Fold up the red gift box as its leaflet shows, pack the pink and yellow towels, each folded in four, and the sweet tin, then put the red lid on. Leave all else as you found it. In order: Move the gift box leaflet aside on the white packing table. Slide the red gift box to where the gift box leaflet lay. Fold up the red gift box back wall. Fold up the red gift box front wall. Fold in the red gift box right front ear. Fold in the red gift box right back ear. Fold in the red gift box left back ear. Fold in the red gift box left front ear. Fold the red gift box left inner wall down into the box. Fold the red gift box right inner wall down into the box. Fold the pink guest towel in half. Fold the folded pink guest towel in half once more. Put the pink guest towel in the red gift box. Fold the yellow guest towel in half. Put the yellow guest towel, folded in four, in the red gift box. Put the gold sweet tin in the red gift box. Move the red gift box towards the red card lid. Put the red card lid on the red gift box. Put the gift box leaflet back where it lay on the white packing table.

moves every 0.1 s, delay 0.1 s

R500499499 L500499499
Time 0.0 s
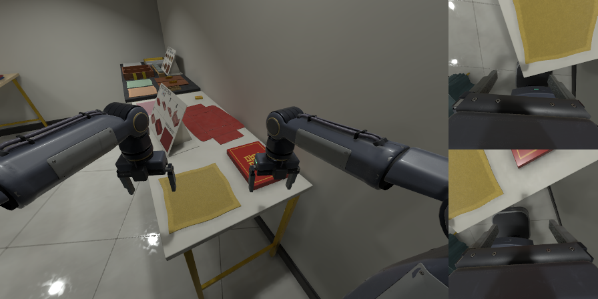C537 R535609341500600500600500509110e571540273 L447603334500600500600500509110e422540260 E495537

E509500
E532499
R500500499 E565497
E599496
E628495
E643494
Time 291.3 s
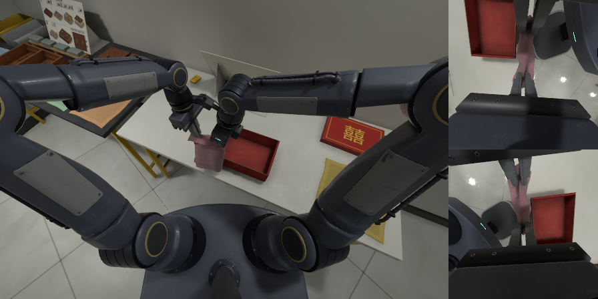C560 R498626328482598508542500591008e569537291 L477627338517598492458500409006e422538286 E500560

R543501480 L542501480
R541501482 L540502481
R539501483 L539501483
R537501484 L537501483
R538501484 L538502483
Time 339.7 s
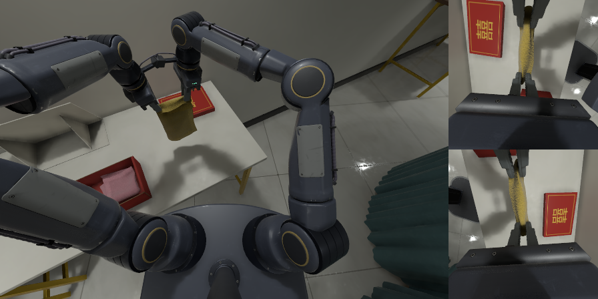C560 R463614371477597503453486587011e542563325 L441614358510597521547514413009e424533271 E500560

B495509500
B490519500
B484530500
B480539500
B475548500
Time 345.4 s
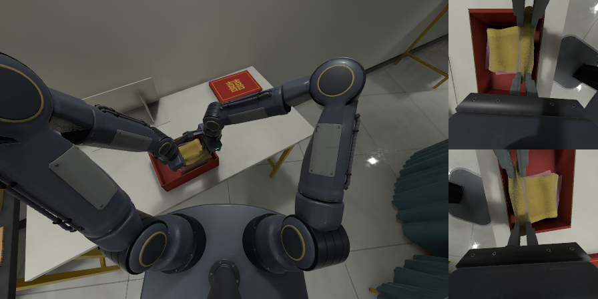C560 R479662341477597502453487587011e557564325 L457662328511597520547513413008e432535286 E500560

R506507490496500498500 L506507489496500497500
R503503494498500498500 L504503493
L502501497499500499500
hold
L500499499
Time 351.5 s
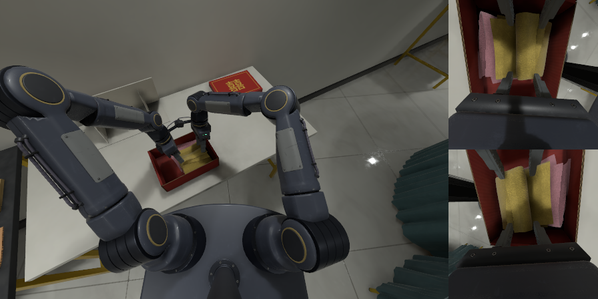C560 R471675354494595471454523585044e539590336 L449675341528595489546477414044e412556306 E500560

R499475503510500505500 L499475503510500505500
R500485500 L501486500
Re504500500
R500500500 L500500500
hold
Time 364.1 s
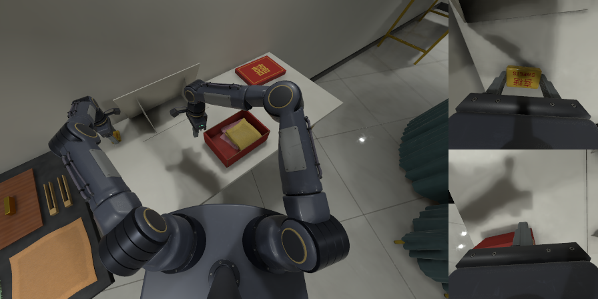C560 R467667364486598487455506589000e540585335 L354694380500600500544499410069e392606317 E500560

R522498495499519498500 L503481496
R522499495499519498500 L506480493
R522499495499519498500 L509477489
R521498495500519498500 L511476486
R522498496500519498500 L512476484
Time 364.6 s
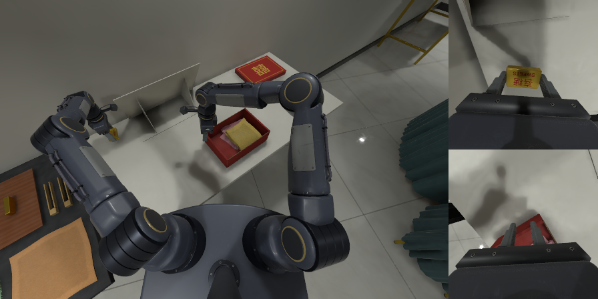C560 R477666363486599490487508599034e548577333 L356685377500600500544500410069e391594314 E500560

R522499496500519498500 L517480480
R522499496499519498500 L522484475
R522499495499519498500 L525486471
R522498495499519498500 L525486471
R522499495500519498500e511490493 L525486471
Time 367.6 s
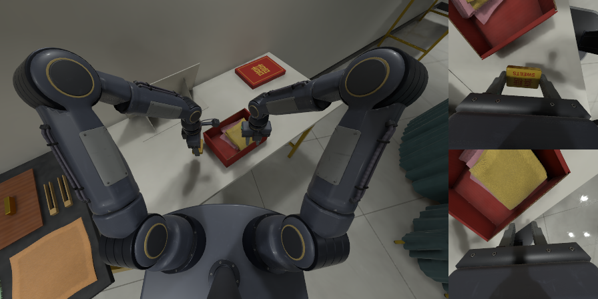C560 R530665353500600500600500503034e565550311 L472665348500600500505500400069e432550310 E500560

hold
hold
hold
hold
R499500499 L499500499
L498500499
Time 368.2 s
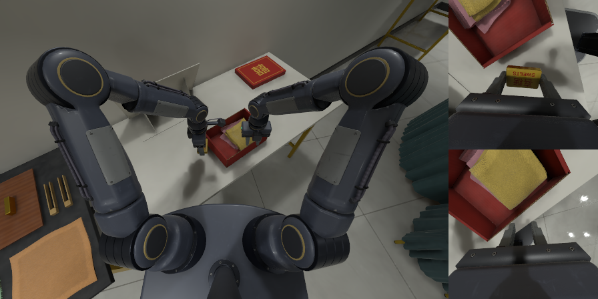C560 R530665353500600500600500503034e564550311 L475665349500600500504500400069e433551312 E500560

hold
hold
hold
B500498502
B502491509
B504480519
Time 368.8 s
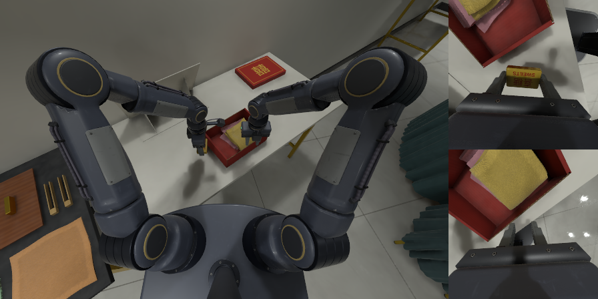C560 R530665353500600500600500503034e565550311 L475665349500600500504500400069e433551312 E500560

B507469529
B509460537
B512451546
B514445553
B516439559
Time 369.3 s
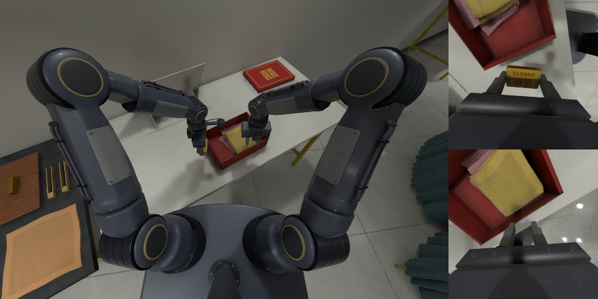C560 R530665354500600500600500503034e563550310 L475665349500600500504500400069e432551313 E500560

B518434564
B518431567
B518431567
B518431566
B518433564
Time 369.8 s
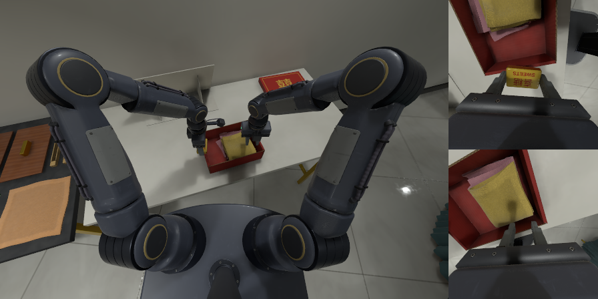C560 R529665354500600500600500503034e562550309 L474665349500600500504500400069e431551313 E500560

B517437560
B515442555
B513449549
B510455543
B508466533
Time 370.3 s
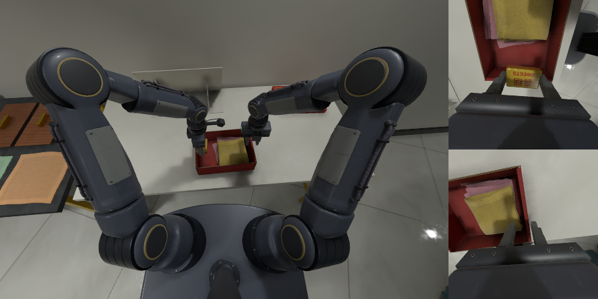C560 R529665353500600500600500503034e563550310 L474665349500600500504500400069e431551312 E500560

B505476523
B503487513
hold
R499499499
hold
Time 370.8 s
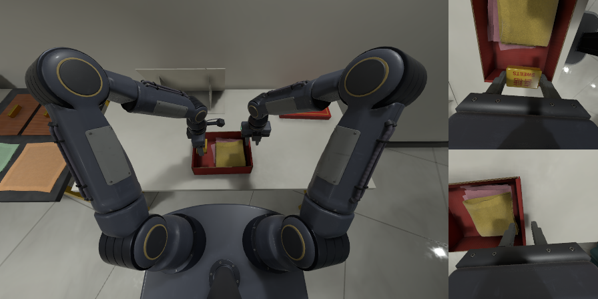C560 R529665353500600500600500503034e564550311 L474665349500600500504500400069e432551311 E500560

hold
hold
L500515500
L500530500
L501539500
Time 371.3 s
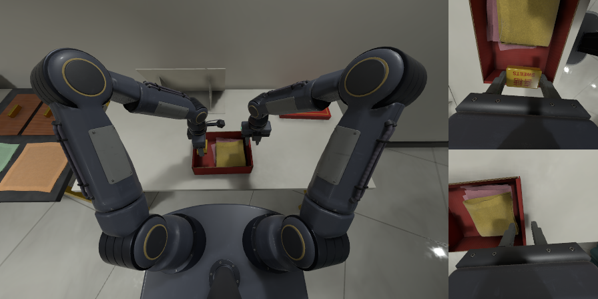C560 R529665354500600500600500503034e564550312 L474669349500600499504499400069e433552313 E500560

L501537501
L501537501501500500500
L501536501
L501528500
L500517500
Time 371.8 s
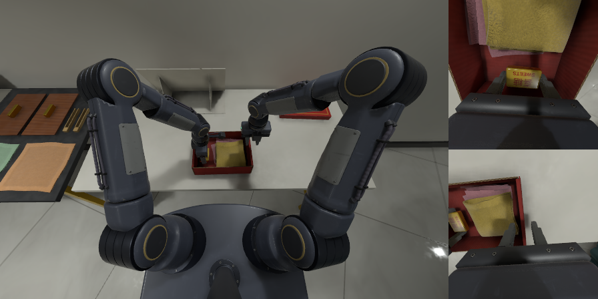C560 R529665353500600500600500503034e564550311 L475688350500600500504500400069e440563323 E500560

L499512499
L500510499
L500506499
hold
hold
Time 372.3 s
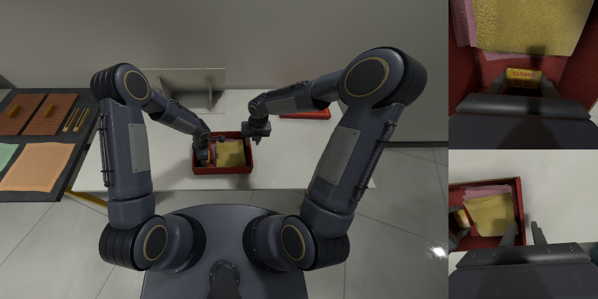C560 R529665353500600500600500503034e564550311 L475694350500600500504500400069e442567327 E500560

L500500499500500500513
hold
hold
hold
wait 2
L500491499
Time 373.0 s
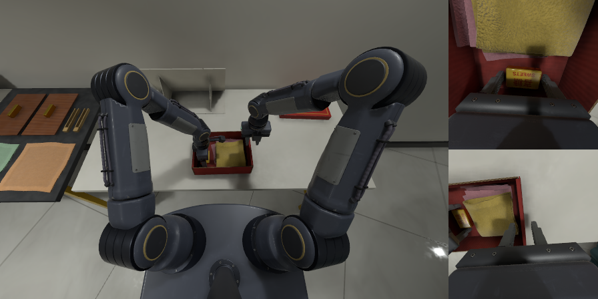C560 R529665353500600500600500503034e564550311 L475694350500600500504500400082e442567327 E500560

L500476499
L499463499
L500459499
L500460499
L500460499
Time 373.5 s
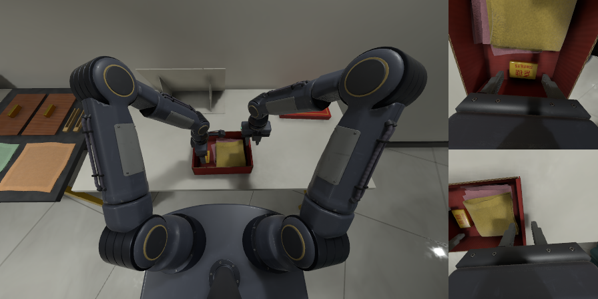C560 R529665353500600500600500503034e564550311 L475681350500600500504500400082e438559321 E500560

L500468499
L500483499
hold
hold
hold
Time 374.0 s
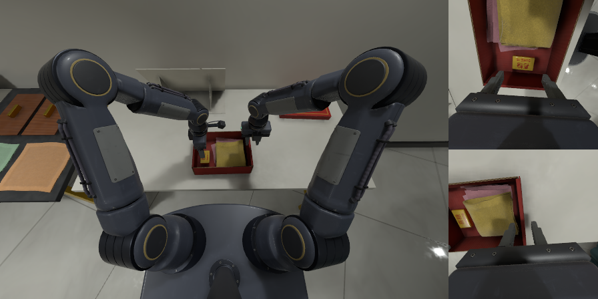C560 R529665354500600500600500503034e564550311 L475669350500600500504500400082e435553314 E500560

R500499499500500500497 L498500499500492500497
L496500500500484500500
L495499500500480500500
L495499500500480500500
L495499500500480500500
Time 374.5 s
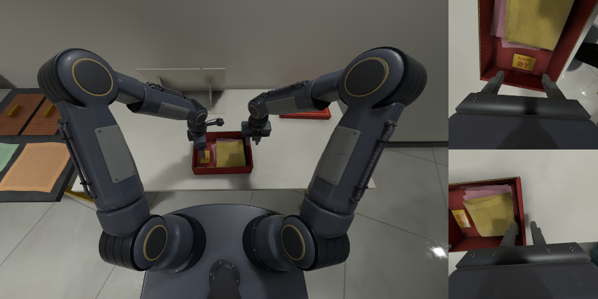C560 R529665353500600500600500503031e564550311 L474669350500600500521500402082e435552314 E500560

L495499500500480500497
L495499500501480500500
L495499499501479500497
L495499499500480500500
L495499500500480500497
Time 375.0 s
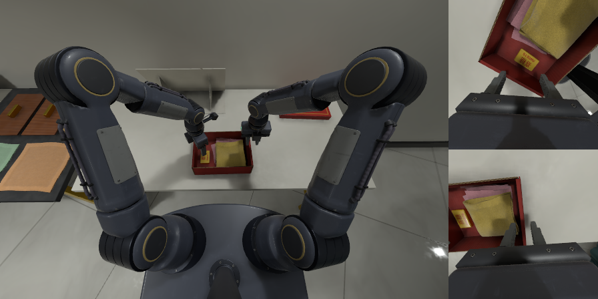C560 R529665354500600500600500503031e564550311 L471669350500600500554500416073e437550312 E500560

L495500500500480500500
L495500500500480500497
L495499500500480500500
L495499500500480500497
L495499500500480500500
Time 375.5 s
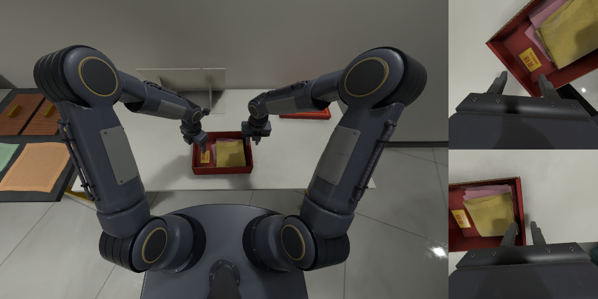C560 R529665354500600500600500503031e564550311 L469669351500600500580500440067e439549311 E500560

L495499500500480500497
R500502499 L495499500500480500500
R499504499 L495499499500481500497
R499505500 L495500499500480500500
R499504500 L495499500500480500497
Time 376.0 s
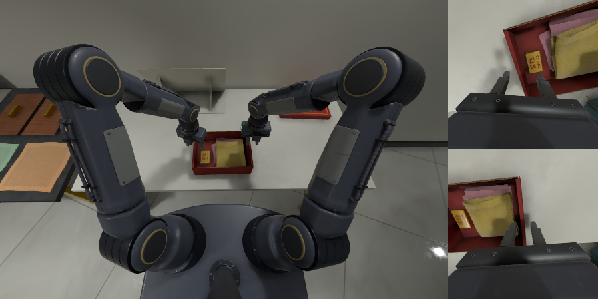C560 R529666354500600500600500503031e564551312 L466669351500600500597500475058e441548310 E500560

R500505500 L495499500500480500500
R500506500500499500500 L495500500501482500497
R500509499 L497506499500488500500
R500513499 L499511499500495500497
R500516499 L500515499
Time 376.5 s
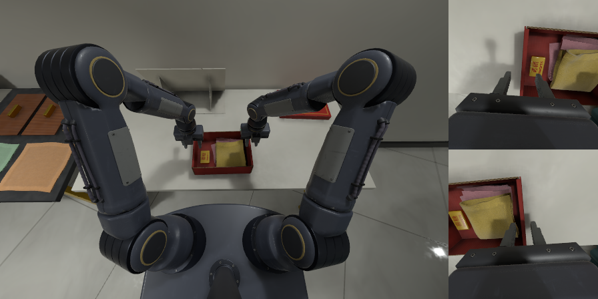C560 R529669354500600500600500504031e563552314 L464670351500600500600500503052e443547310 E500560

R500515500 L500515499500500500497
R500515499 L500515499
R500514499 L500514500501501500497
R500509499 L500509499
R500503499 L500503499500500500497
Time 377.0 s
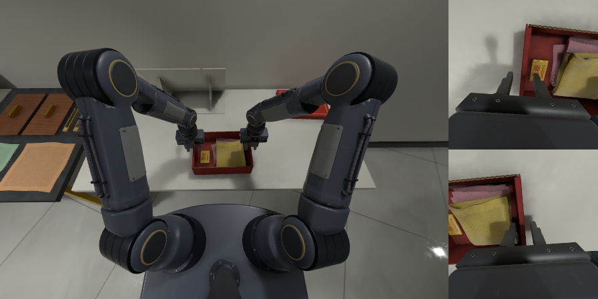C560 R529677354500600500600500504031e561556318 L464678351500600500600500504043e445552315 E500560

hold
L500499499500500500497
hold
L500499499500500500497
hold
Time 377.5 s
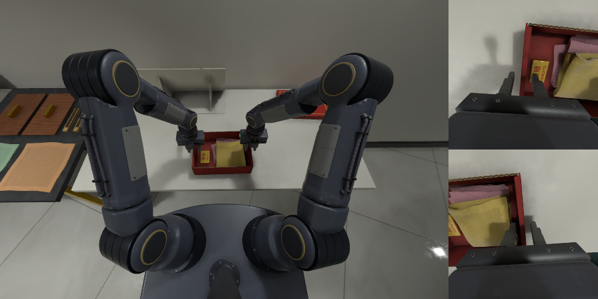C560 R529678354500600500600500504031e561557319 L464679351500600500600500504037e446552315 E500560

R500499499500500500497 L500499499500500500497
hold
R499499499 L501499499500500500497
hold
R499500499500500500497 L501500499500500500497
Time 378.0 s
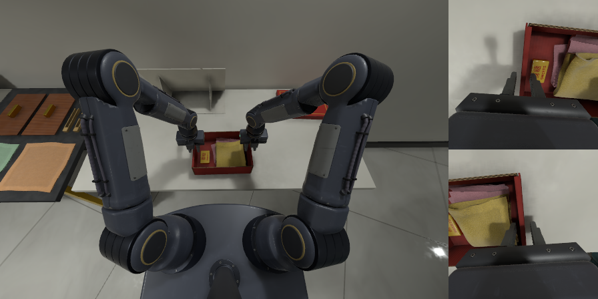C560 R529678354500600500600500504028e561557319 L464678351500600500600500504028e446552315 E500560

hold
R500500499500500500497 L500499499500500500497
R500499499
R500499499500500500497 L500499499501500500497
hold
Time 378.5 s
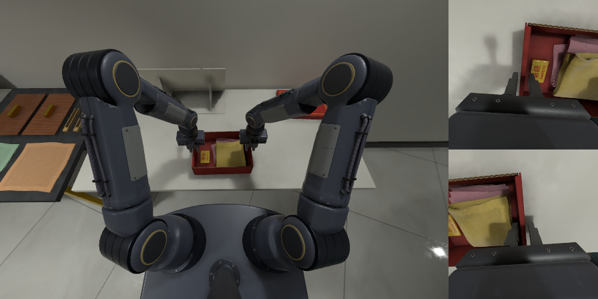C560 R529678354500600500600500504022e561557319 L464678351500600499600500504022e446552315 E500560

R500499499501500500497 L500500499500500500497
hold
R500499499500500500497 L500499499500500500497
hold
R500500499500500500497 L500499499500500500497
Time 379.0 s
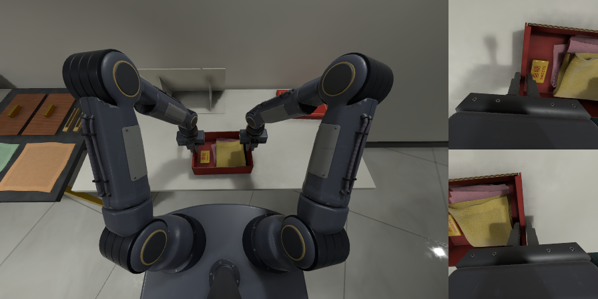C560 R529678354500600500600500504013e560557319 L464678351500600500600500504013e446552315 E500560

hold
R500500499500500500497 L500500499500500500497
hold
hold
R500497499 L500497499
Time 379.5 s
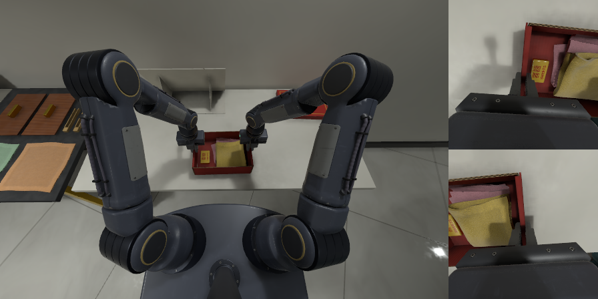C560 R529678354500600500600500504009e561557319 L464678351500600500600500504009e446552315 E500560

R500494499 L500494499
R500491499 L500491499
R500491499 L500491499
R500491499 L500491499
R500492499 L500492499
